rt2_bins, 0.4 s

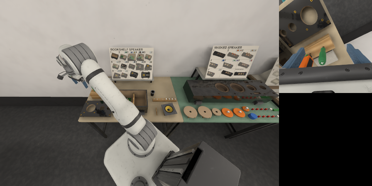R 712 61 242, 1 1 -100, 94 35 1, 106. Base. Head -45 51. Camera -22 97 806, 45 -44 -78, -70 -71 0

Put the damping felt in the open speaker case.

0 149 56 139 128 128 71 10 128 128 128 128 128
